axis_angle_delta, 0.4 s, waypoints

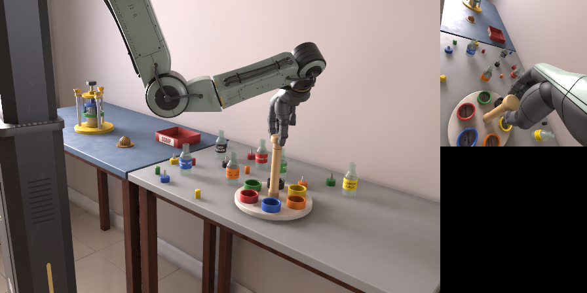R 527 -112 209, 0 1 -100, 48 88 0, 34, tips 18 29 149, 31 83 150, 8 82 149, -13 49 79. Base. Camera -277 -937 561, 56 77 -32, 82 -58 4

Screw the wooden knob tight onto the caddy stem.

position: -0.2 0.1 -0.2; rotation: -0.01 0.01 -1.00 36.7; gripper: 1.7; thumb: 0.3 2.0 -0.5; index: -0.1 -1.1 -0.3; middle: -0.1 -1.0 -0.2; ring: 0.0 0.0 -0.6
base: 0.0 0.0 0.0
